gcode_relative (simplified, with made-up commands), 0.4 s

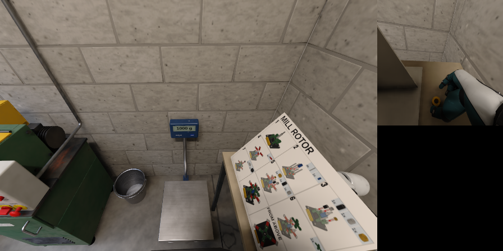R 448 -536 37, 19 38 -91, 89 -45 0, 30, tips 15 16 124, 15 78 125, 6 44 75, -10 40 66, -22 39 60. Base. Camera 76 -9 696, 76 -3 -65, -4 -100 0

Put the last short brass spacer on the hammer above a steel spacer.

G91 G1 X-0.3 Y-1.0 Z-0.5 A0.0 B0.0 C0.0 S29.7
M100 (base) -0.1 0.3 0.0
